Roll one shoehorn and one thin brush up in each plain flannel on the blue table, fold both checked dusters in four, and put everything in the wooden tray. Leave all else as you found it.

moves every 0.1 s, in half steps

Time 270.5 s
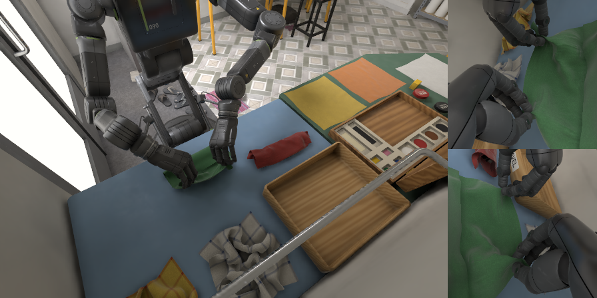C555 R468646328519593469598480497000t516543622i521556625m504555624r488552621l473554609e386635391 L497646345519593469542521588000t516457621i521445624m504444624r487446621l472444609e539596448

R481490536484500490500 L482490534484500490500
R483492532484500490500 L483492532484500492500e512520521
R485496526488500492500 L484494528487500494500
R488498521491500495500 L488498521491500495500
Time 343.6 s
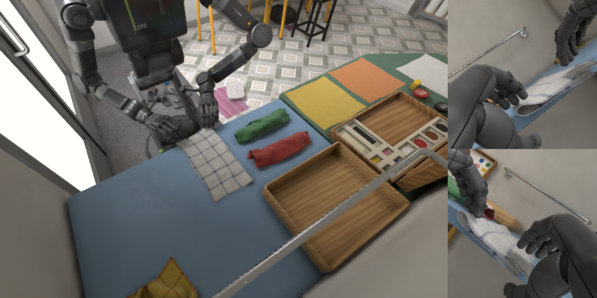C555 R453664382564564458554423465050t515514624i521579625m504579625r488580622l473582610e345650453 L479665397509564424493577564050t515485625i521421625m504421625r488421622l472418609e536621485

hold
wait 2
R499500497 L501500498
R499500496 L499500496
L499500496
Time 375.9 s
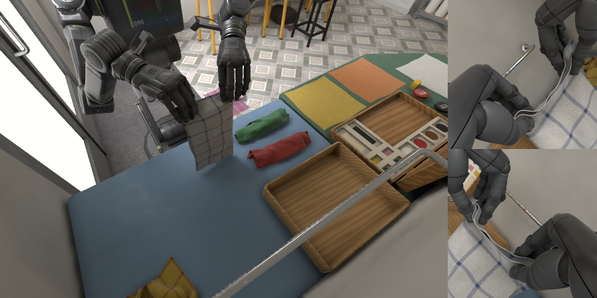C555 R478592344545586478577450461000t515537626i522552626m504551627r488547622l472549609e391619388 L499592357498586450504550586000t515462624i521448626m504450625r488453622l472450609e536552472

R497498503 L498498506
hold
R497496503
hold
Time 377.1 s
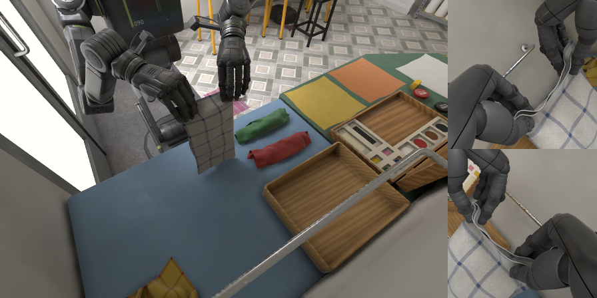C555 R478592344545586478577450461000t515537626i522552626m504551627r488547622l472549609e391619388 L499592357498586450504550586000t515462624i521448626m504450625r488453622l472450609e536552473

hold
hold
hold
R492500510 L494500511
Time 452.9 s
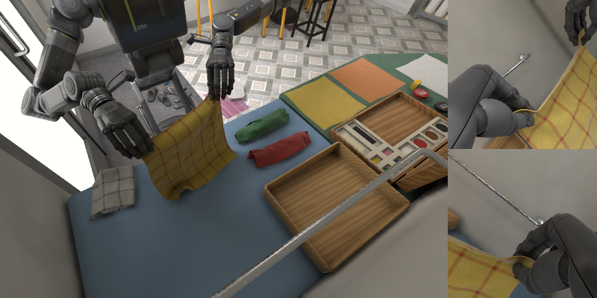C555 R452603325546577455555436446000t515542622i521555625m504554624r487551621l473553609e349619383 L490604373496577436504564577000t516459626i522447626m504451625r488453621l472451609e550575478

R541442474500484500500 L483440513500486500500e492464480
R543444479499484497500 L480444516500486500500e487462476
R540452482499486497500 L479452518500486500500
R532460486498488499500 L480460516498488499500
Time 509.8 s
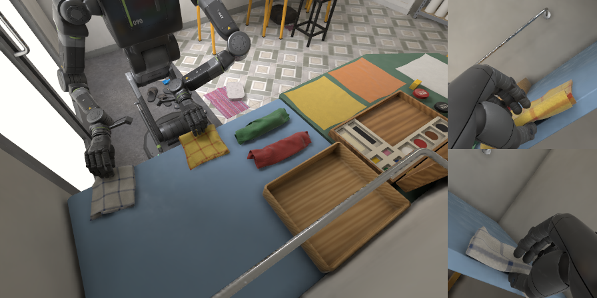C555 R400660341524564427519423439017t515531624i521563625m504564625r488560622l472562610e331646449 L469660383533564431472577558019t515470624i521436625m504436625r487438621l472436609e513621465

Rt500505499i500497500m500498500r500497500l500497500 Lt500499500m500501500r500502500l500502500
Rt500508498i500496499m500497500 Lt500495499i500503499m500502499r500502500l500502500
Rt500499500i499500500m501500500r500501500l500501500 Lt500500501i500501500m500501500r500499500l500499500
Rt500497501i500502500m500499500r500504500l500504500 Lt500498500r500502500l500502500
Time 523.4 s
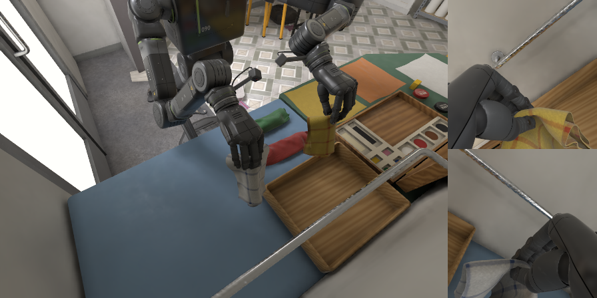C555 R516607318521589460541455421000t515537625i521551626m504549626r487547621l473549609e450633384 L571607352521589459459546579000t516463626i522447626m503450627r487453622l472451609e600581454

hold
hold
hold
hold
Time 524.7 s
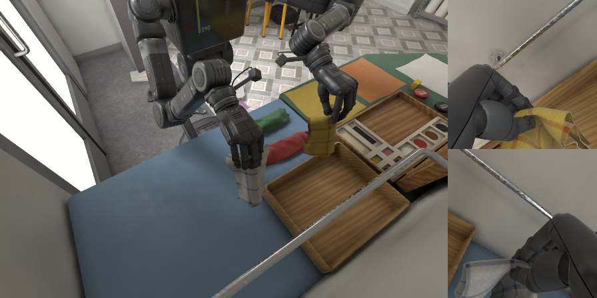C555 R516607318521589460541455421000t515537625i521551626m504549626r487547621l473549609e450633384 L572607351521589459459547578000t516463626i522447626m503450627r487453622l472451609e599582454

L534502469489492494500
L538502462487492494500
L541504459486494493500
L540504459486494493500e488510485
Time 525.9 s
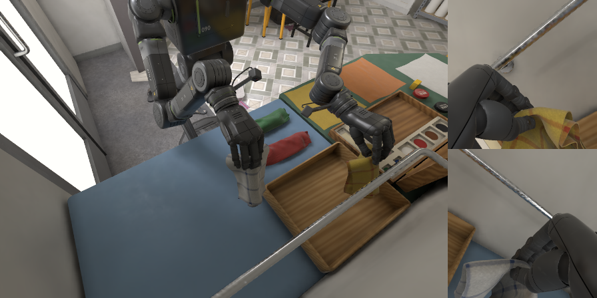C555 R516607318521589460541455421000t515537625i521551626m504549626r487547621l473549609e450633384 L594618324537572441462570561000t516463626i522447626m503450627r487453622l472451609e590594444

L524530462493500496500
L520526467495500496500e464512471
L514522477496500499500e470506477
L510514484
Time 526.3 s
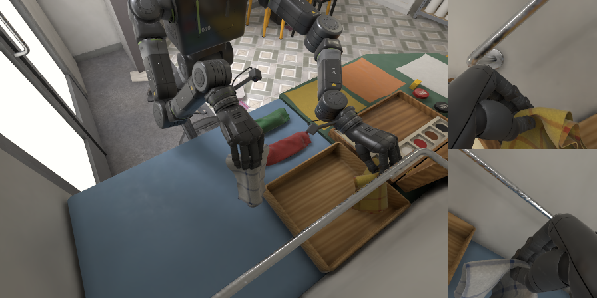C555 R516607318521589460541455421000t515537625i521551626m504549626r487547621l473549609e450633384 L599624317538569438464573559000t516463626i522447626m503450627r487453622l472451609e583597439

L504508493498500499500
hold
hold
hold
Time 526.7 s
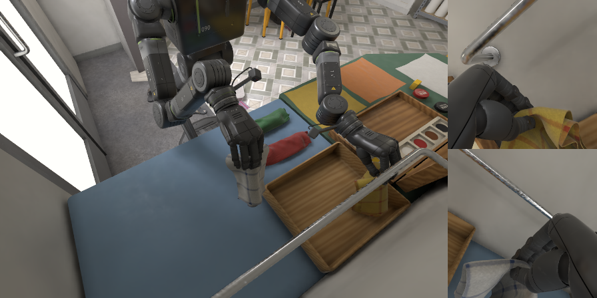C555 R516607318521589460541455421000t515537625i521551626m504549626r487547621l473549609e450633384 L600626315538568438464573558000t516463626i522447626m503450627r487453622l472451609e581597438

hold
hold
L501496503
hold
hold
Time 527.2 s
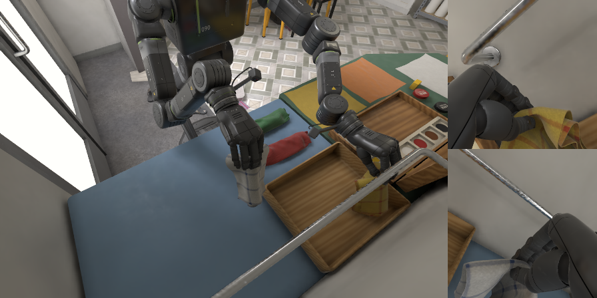C555 R516607318521589460541455421000t515537625i521551626m504549626r487547621l473549609e450633384 L600626315538568438464573558000t516463626i522447626m503450627r487453622l472451609e581597438

hold
L498504506
L495512509498500499500
L494522513
L493528514499500497500
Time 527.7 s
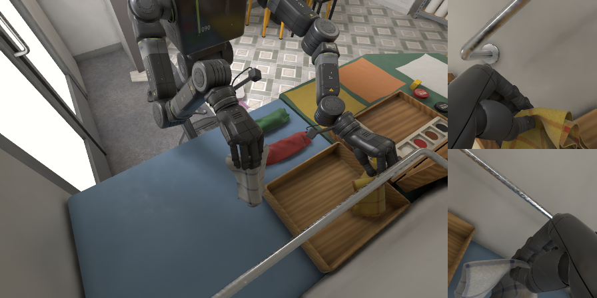C555 R516607318521589460541455421000t515537625i521551626m504549626r487547621l473549609e450633384 L599628316538568437464574558000t516463626i522447626m503450627r487453622l472451609e581599439

L492530516
L492530516498500499500
L493530514
L491530514
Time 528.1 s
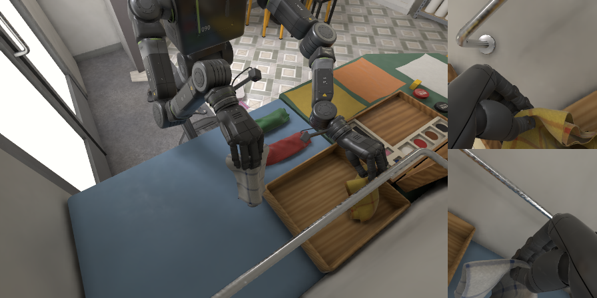C555 R516607318521589460541455421000t515537625i521551626m504549626r487547621l473549609e450633384 L598635319539567437465574557000t516463626i522447626m503450627r487453622l472451609e581604441

L491528514502500501500
L494524513
L497520509502500501500e500504500
L496512507
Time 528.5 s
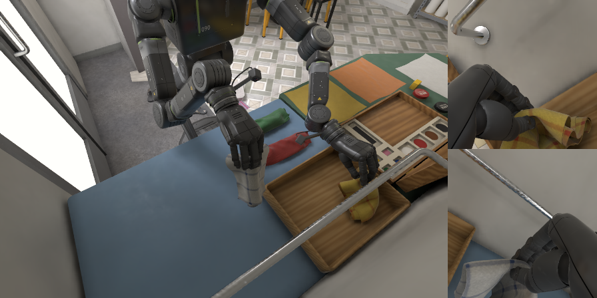C555 R516607318521589460541455421000t515537625i521551626m504549626r487547621l473549609e450633384 L596641321539568437465573558000t516463626i522447626m503450627r487453622l472451609e581606442

L499504504
hold
hold
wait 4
L495492509
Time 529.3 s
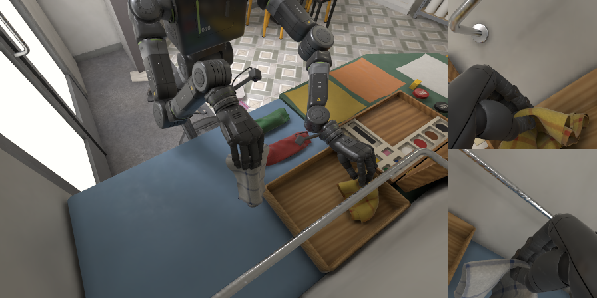C555 R516607318521589460541455421000t515537625i521551626m504549626r487547621l473549609e450633384 L596642322539568438465573558000t516463626i522447626m503450627r487453622l472451609e581606442

L490486516502500501500
L487482521
L486480523501500503500
L483484526503500503500
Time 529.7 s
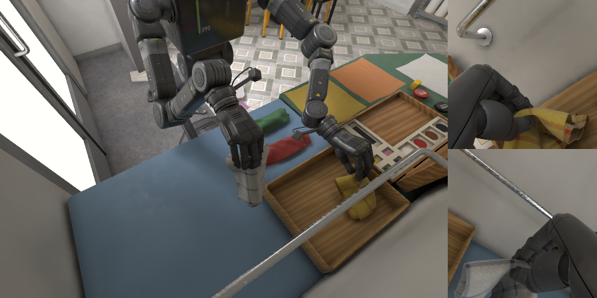C555 R516607318521589460541455421000t515537625i521551626m504549626r487547621l473549609e450633384 L594640325538569438464573559000t516463626i522447626m503450627r487453622l472451609e585606445

L485488526
L485492526504500501500
L485496526506500502500
L484500528505500504500e514492513
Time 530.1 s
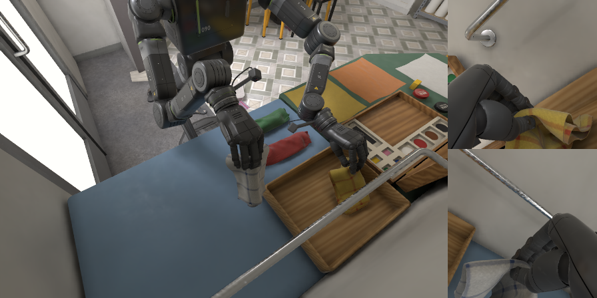C555 R516607318521589460541455421000t515537625i521551626m504549626r487547621l473549609e450633384 L590638330537571440463570561000t516463626i522447626m503450627r487453622l472451609e588605448

L484502528507500504500
L485504525507500504500
L487506521507500504500
L490506518505500504500
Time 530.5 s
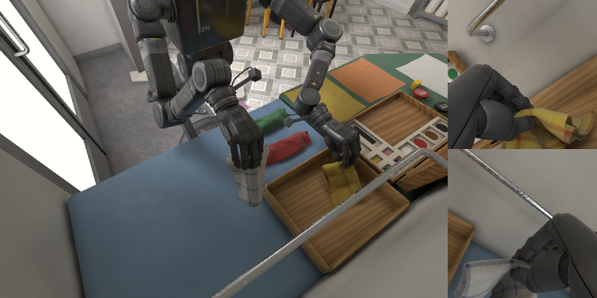C555 R516607318521589460541455421000t515537625i521551626m504549626r487547621l473549609e450633384 L587640335535575444461566564000t516463626i522447626m503450627r487453622l472451609e591605451

L493504514503500503500
L495502509504500501500
L499498504
hold
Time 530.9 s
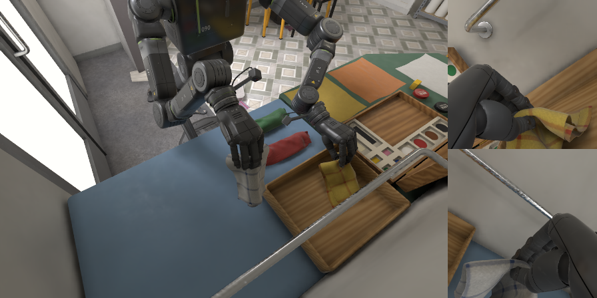C555 R516607318521589460541455421000t515537625i521551626m504549626r487547621l473549609e450633384 L586641337534577446460564566000t516463626i522447626m503450627r487453622l472451609e591605452

hold
hold
L499502502501500503500
L499506502505500504500
L501512504507500504500
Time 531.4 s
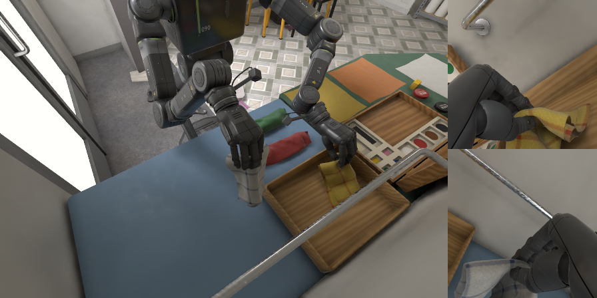C555 R516607318521589460541455421000t515537625i521551626m504549626r487547621l473549609e450633384 L586642337532579447459562567000t516463626i522447626m503450627r487453622l472451609e591605452

L501512504509500505500
L501516504511500506500
L499514502511500506500
L499514502511500506500
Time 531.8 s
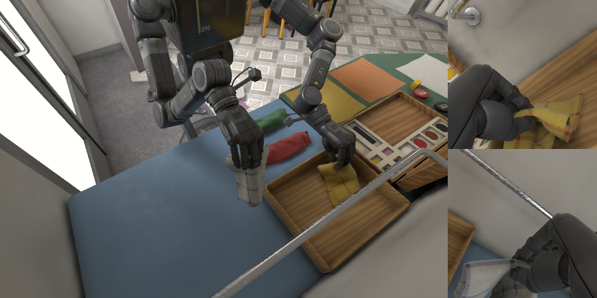C555 R516607318521589460541455421000t515537625i521551626m504549626r487547621l473549609e450633384 L586646338529584453456555571000t516463626i522447626m503450627r487453622l472451609e591604451

L501512503509500505500
L501508503507500504500
L499506504505500504500
hold
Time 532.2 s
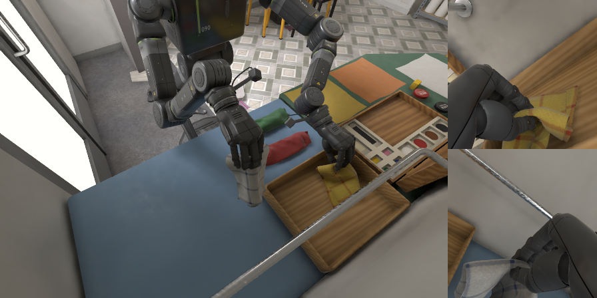C555 R516607318521589460541455421000t515537625i521551626m504549626r487547621l473549609e450633384 L586648338526587457455550574000t516463626i522447626m503450627r487453622l472451609e591604450

L499498502
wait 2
L501490498
L504482493497500497500e500488494
L506472489
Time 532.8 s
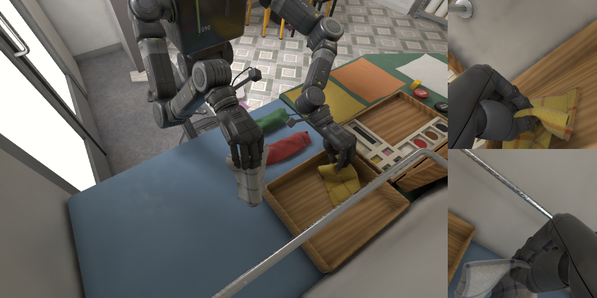C555 R516607318521589460541455421000t515537625i521551626m504549626r487547621l473549609e450633384 L587646337527586457455551573000t516463626i522447626m503450627r487453622l472451609e591603450

L506466487496500499500
L506462489
L507462492498500499500
L504460495
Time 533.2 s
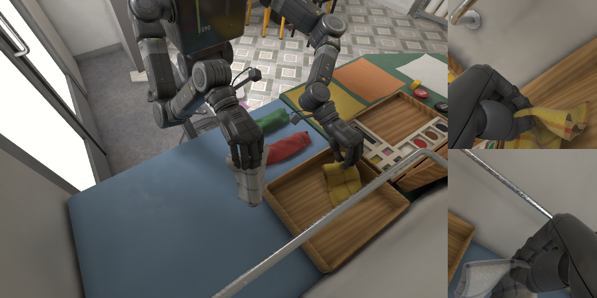C555 R516607318521589460541455421000t515537625i521551626m504549626r487547621l473549609e450633384 L588639335527585455455553572000t516463626i522447626m503450627r487453622l472451609e591599449

L503460497
L501456498504500501500
L500452500507500504500e507464492
L499452502511500506500e506458489
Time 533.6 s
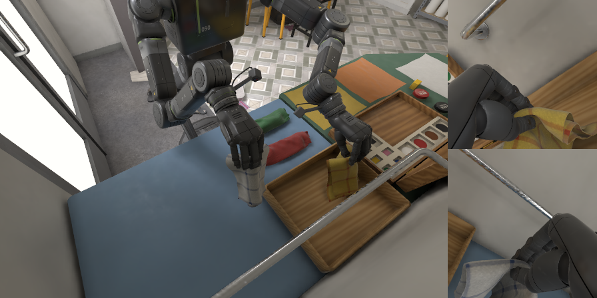C555 R516607318521589460541455421000t515537625i521551626m504549626r487547621l473549609e450633384 L589631334526586457455550574000t516463626i522447626m503450627r487453622l472451609e592594448

L502452501514500507500
L502460501516500510500
L500468500516500510500
L498482499516500510500
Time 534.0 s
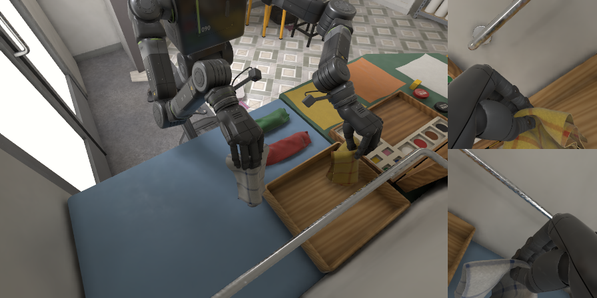C555 R516607318521589460541455421000t515537625i521551626m504549626r487547621l473549609e450633384 L589624334521591465452541578000t516463626i522447626m503450627r487453622l472451609e592587445

L499492502516500510500
L498494506516500510500
L496494507516500510500
L495494509518500510500
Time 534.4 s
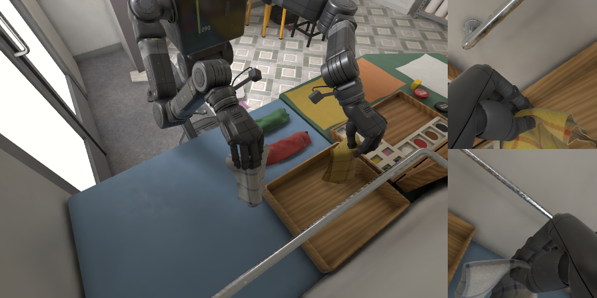C555 R516607318521589460541455421000t515537625i521551626m504549626r487547621l473549609e450633384 L588623335514596477450526582000t516463626i522447626m503450627r487453622l472451609e591584443

L494494511518500510500
L494496511518500510500
L494496511516500510500
L494496511514500509500e491484489
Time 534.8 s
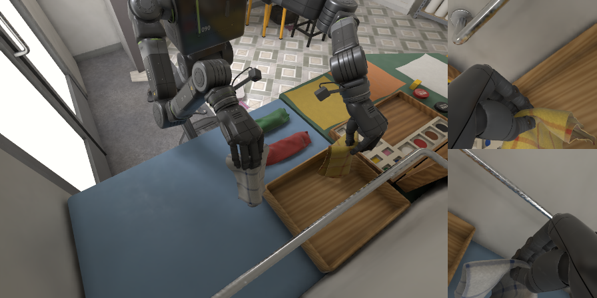C555 R516607318521589460541455421000t515537625i521551626m504549626r487547621l473549609e450633384 L587622337507599488448514585000t516463626i522447626m503450627r487453622l472451609e589581441

L495496509509500505500
L498498506506500502500
hold
hold
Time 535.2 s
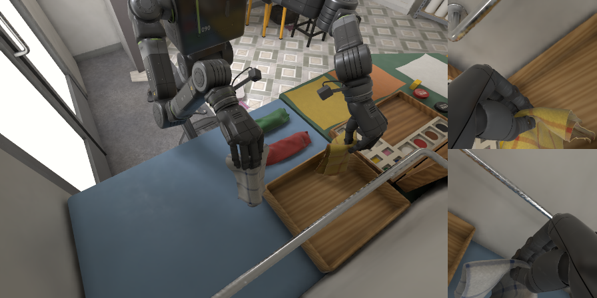C555 R516607318521589460541455421000t515537625i521551626m504549626r487547621l473549609e450633384 L586622338504600495448507585000t516463626i522447626m503450627r487453622l472451609e588580440

hold
hold
hold
hold
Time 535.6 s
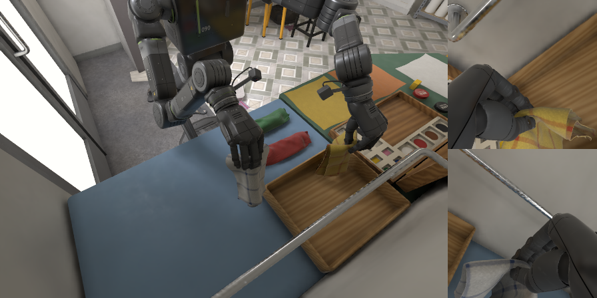C555 R516607318521589460541455421000t515537625i521551626m504549626r487547621l473549609e450633384 L586622338504600494448507585000t516463626i522447626m503450627r487453622l472451609e588580440

hold
hold
hold
hold
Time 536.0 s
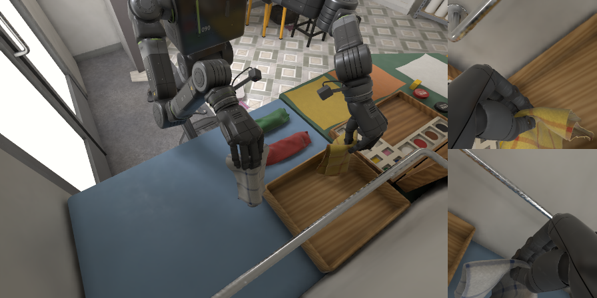C555 R516607318521589460541455421000t515537625i521551626m504549626r487547621l473549609e450633384 L586622338504600494448507585000t516463626i522447626m503450627r487453622l472451609e588580440

hold
hold
hold
hold
